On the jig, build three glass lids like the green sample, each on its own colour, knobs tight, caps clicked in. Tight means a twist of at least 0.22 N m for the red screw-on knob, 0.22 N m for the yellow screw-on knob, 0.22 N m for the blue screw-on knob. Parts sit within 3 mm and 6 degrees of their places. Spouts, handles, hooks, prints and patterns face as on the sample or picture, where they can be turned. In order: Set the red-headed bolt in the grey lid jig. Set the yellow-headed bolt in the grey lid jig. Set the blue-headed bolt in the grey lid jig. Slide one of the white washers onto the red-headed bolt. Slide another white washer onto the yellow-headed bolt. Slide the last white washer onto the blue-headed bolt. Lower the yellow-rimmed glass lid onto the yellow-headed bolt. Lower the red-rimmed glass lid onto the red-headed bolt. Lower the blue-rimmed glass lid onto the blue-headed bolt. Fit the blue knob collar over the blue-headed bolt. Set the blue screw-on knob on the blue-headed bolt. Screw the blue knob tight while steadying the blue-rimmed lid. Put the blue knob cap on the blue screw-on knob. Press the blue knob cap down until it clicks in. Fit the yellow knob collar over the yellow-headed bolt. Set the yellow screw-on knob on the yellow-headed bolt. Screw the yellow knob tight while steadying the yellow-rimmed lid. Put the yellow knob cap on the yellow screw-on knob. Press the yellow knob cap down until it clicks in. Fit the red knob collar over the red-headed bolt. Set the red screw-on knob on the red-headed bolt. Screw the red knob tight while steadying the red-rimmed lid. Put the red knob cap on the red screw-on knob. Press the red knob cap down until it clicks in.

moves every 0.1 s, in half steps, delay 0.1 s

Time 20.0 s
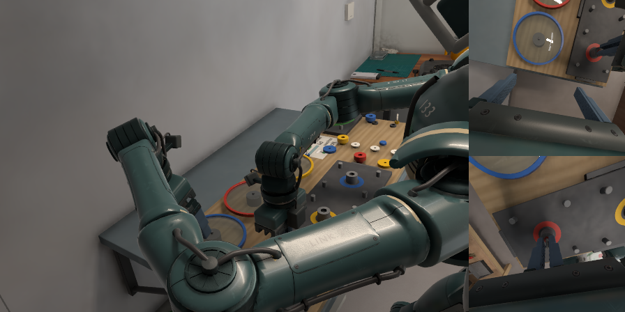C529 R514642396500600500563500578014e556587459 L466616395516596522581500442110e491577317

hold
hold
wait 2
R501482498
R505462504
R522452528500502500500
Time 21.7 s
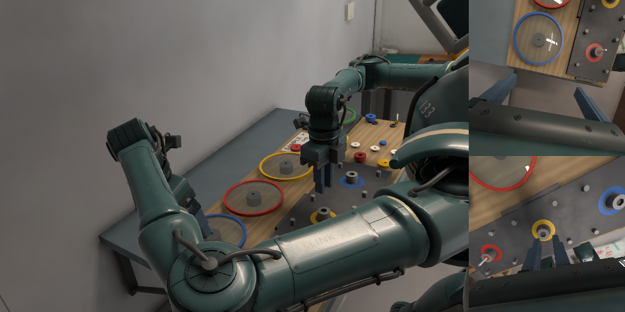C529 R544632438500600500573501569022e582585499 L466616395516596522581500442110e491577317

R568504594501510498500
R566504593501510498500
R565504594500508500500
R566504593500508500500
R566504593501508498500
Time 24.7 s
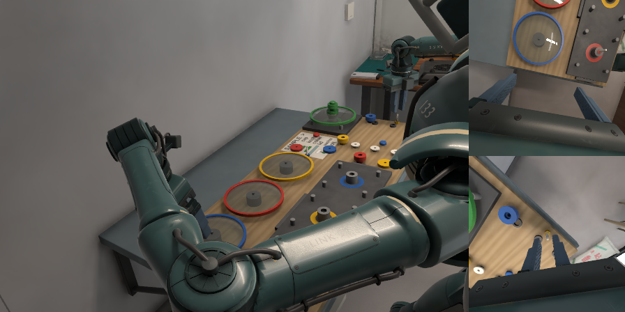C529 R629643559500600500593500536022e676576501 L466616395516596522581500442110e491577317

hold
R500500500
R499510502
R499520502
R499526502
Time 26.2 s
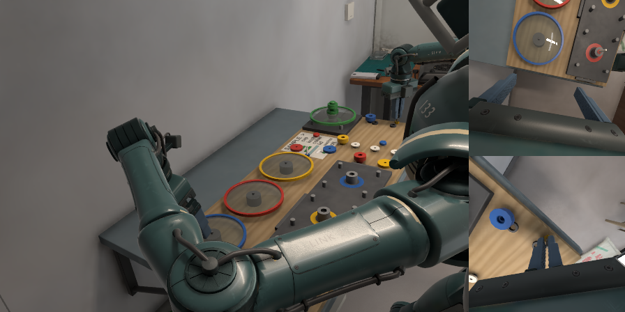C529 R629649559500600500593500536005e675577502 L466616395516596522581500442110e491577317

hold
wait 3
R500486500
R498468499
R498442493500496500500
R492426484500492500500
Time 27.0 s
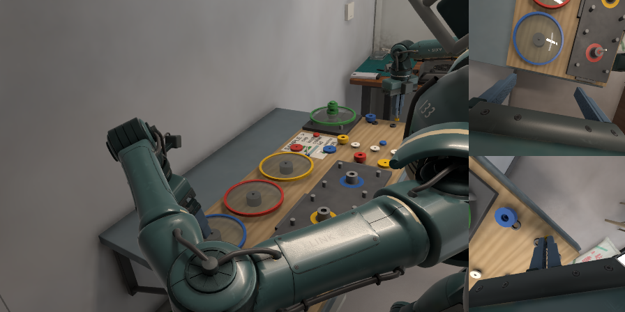C529 R628645559500600500593500537005e675577501 L466616395516596522581500442110e491577317

R474432461500488500500
R456450435500488500500
R444472417498486499500
R439486414498486499500
R439498414498486499500
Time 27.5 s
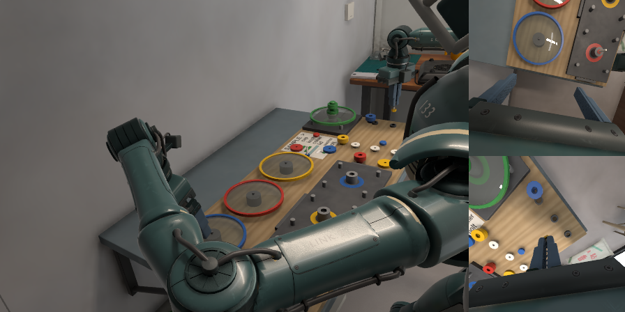C529 R619632545500600500588500547004e679575499 L466616395516596522581500442110e491577317

R438500412500486500500
R437502410500486500500
R437502410499486502500
R438502412497486500500
R438500412498486499500
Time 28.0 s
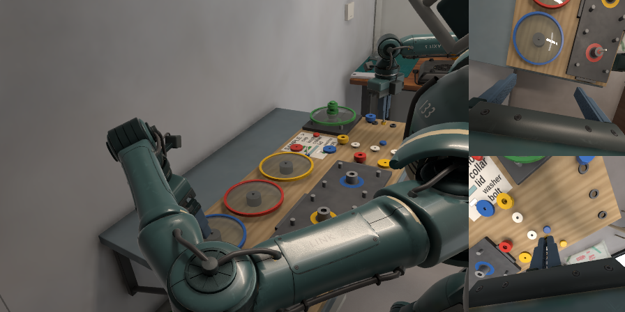C529 R602631521500600501582500557004e676575501 L466616395516596522581500442110e491577317

R438500412500486500500
R438500412500486500500
R438502412500488500500
R438502412499488502500e422508535
R438500412499486502500
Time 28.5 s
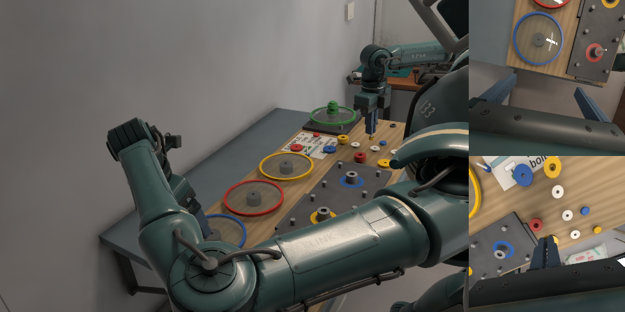C529 R586632498500600501575499567004e663580509 L466616395516596522581500442110e491577317

R436498414500486500500
R438502412498486499500
R438500412500486500500
R438500412499486502500e384508507
R438500412499486502500
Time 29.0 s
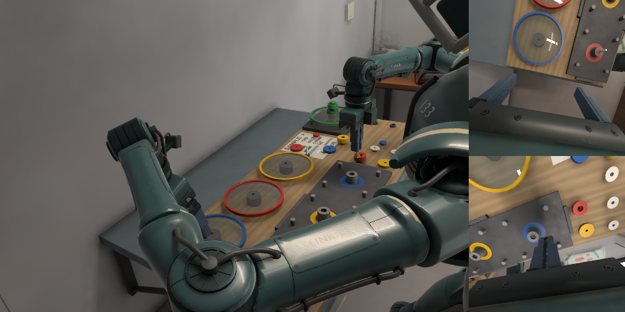C529 R570631475500600501565499576004e636583516 L466616395516596522581500442110e491577317

R438500412500486500500
R438500412500486500500
R439500411499486502500
R437500410497486500500
R437502410499486502500
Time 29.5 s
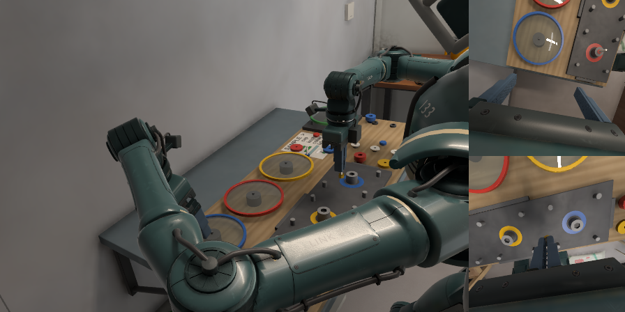C529 R554632452500600500555500583004e604585511 L466616395516596522581500442110e491577317

R439504414500488500500
R449512428500490500500
R461518445499492502500
R478520469
R491516489
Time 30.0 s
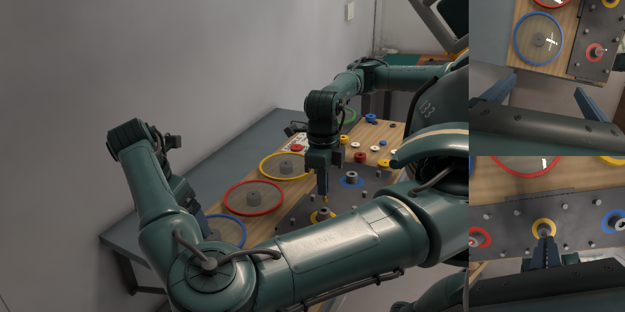C529 R541634433500600500547500588004e581587498 L466616395516596522581500442110e491577317

R498508499
hold
hold
R500508500500498500500
R500514500
R500518500500496500500
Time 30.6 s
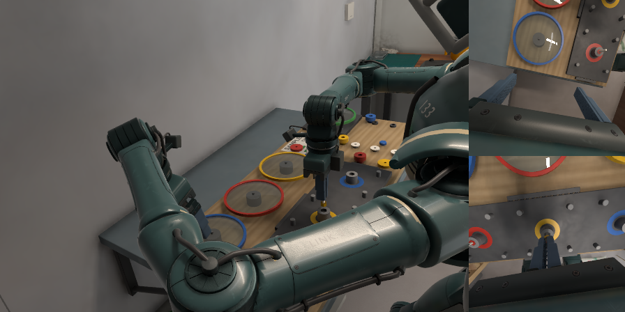C529 R540636433499600500547500588004e580588497 L466616395516596522581500442110e491577317

R500518500
R500520500500496500500
R500516500
R500510500
hold
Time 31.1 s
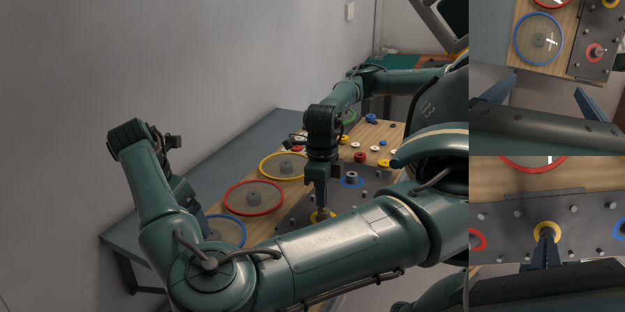C529 R540641432499600500544500590004e580591497 L466616395516596522581500442110e491577317

hold
hold
R500500500500500500518
hold
hold
hold
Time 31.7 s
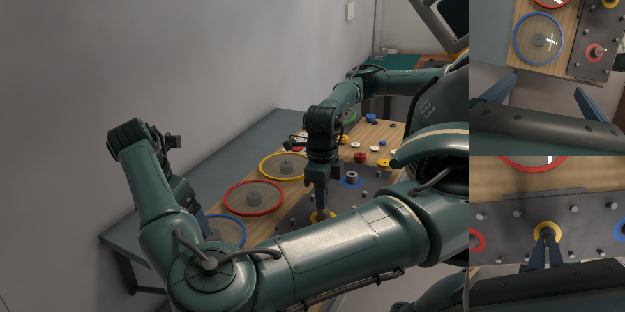C529 R540642432499600500544500590014e580591497 L466616395516596522581500442110e491577317

hold
hold
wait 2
R500484500
R500466503500502500500
R502456524500514500500
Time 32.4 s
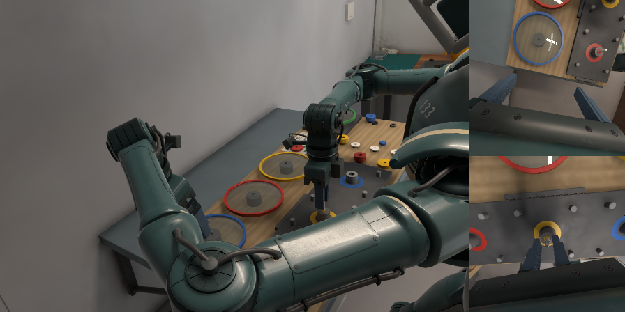C529 R540640433499600500544500590022e580590497 L466616395516596522581500442110e491577317

R503458547500526500500
R503472567500534500500
R504486580500536500500
R503496584500536500500
R504502582500536500500
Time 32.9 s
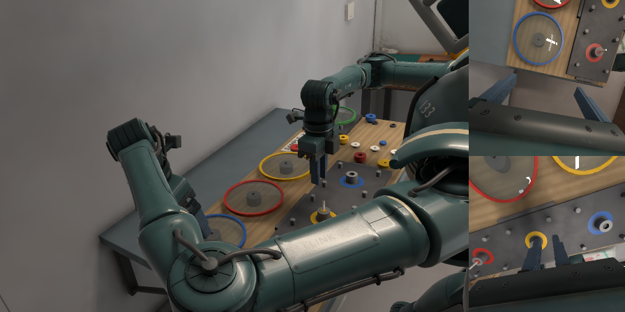C529 R541632448499600500565500576022e588586504 L466616395516596522581500442110e491577317

R504506582500536500500
R504506582500536500500
R505506585500536500500
R504506582501536498500
R504506582501536498500
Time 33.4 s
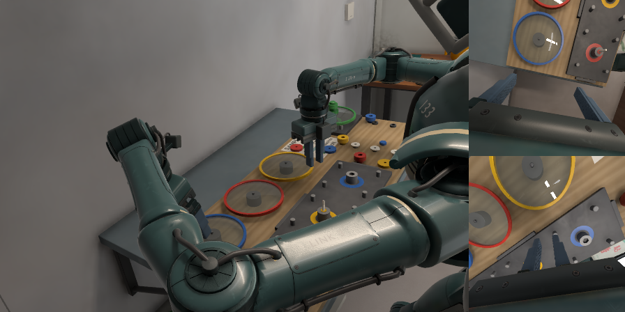C529 R542633470499600500586501550022e603586511 L466616395516596522581500442110e491577317

R504504582500536500500
R504506582500536500500
R504506582500536500500
R503506581500536500500
R504504582500536500500
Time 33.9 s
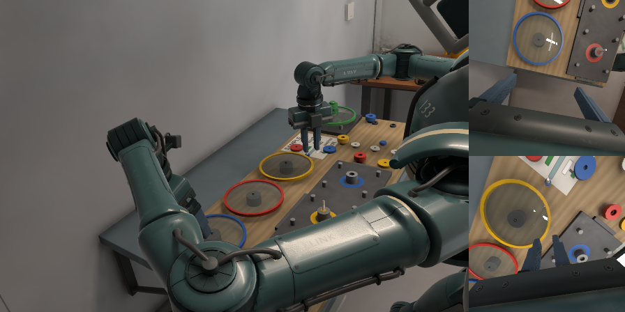C529 R543635491500600500598500519022e614586514 L466616395516596522581500442110e491577317

R504508582502536501500
R504512582502536501500
R503520574500534500500
R503526564500530500500
R502530541500520500500e504500501
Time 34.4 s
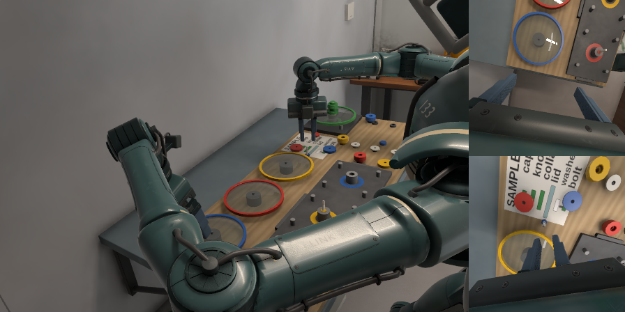C529 R544638512500600500599500487022e619586515 L466616395516596522581500442110e491577317

R501526518
R498514506502502501500
hold
hold
hold
R500516497
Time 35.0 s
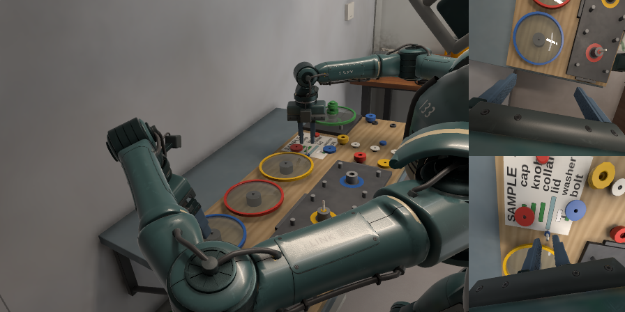C529 R544643516500600500598500481022e620587515 L466616395516596522581500442110e491577317

R498530496
R498534499
R500524500
R500514500
R500504500
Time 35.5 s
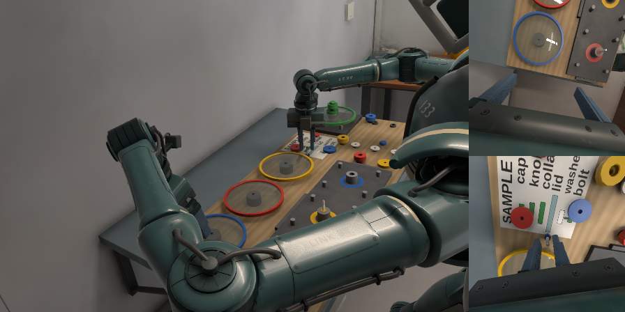C529 R544649516500600500598500481022e619589515 L466616395516596522581500442110e491577317

hold
R500500500500500500478
hold
hold
hold
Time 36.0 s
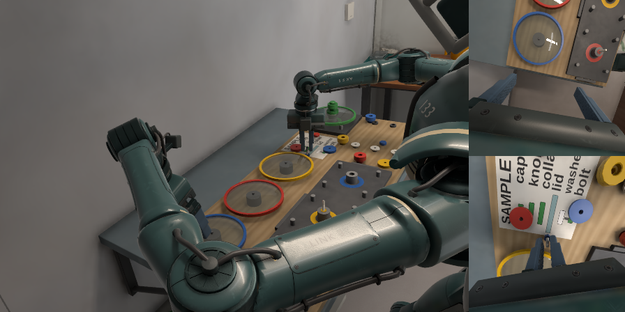C529 R544649516500600500598500481009e619589515 L466616395516596522581500442110e491577317

hold
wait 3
R500486500
R501468498
R504442495500492500500
R508428486500482500500
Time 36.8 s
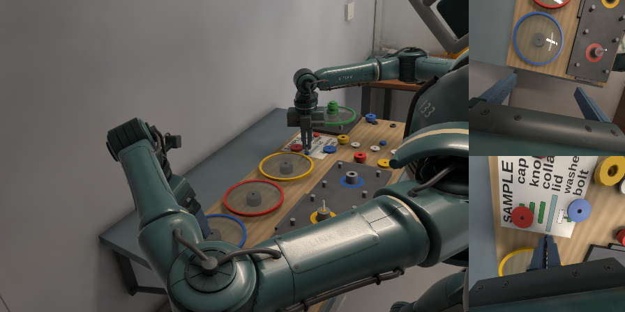C529 R544646515500600500598500481004e620588515 L466616395516596522581500442110e491577317

R521432458500476500500
R533450430500472497500
R544470413500470497500
R546486407500470500500
R547498405500470500500
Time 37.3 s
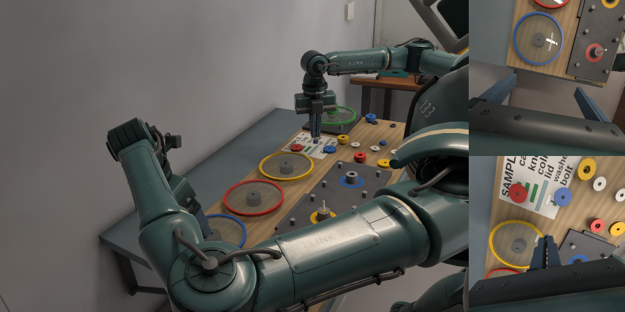C529 R550632503500600501600500502004e624583516 L466616395516596522581500442110e491577317

R547502405498470499500
R547506405498470499500
R544508409498470499500
R538514421498476499500
R529520440498482499500
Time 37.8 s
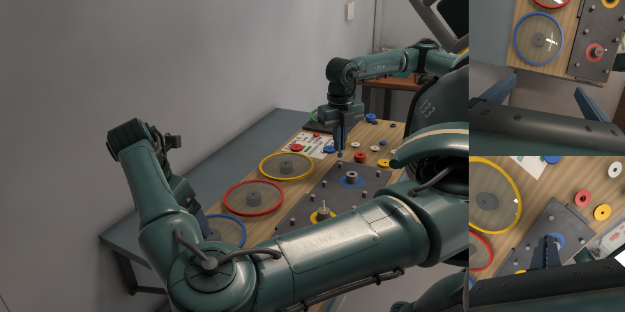C529 R562632478500600500596500529004e627584516 L466616395516596522581500442110e491577317

R516520467500490500500
R505516486
R500508497
R500504500
hold
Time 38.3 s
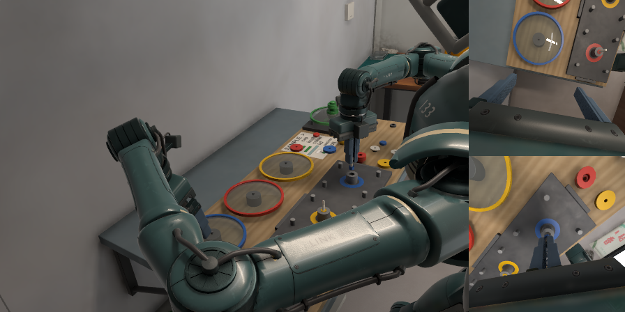C529 R566636470500600500593500537004e626587516 L466616395516596522581500442110e491577317

hold
R501506498
R501514498
R501520498
R500520500500498500500e498498499
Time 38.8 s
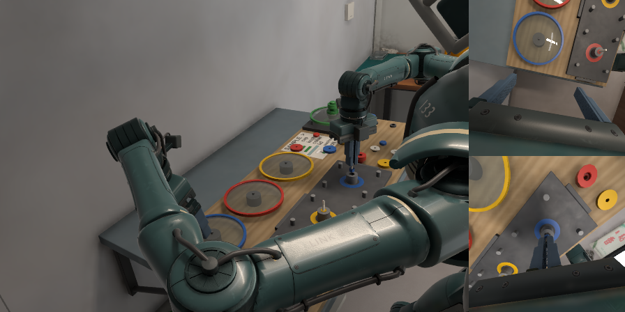C529 R567638469500600500593500537004e626587516 L466616395516596522581500442110e491577317

R500518500
R500514500
R500510500
hold
hold
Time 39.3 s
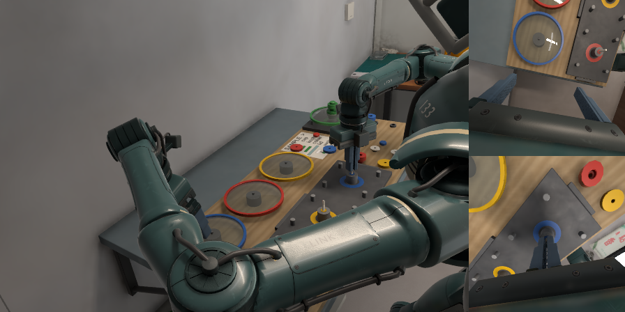C529 R567641469500600500592500538004e627588515 L466616395516596522581500442110e491577317

R500500500500500500518
hold
hold
hold
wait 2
R500482500500500500521
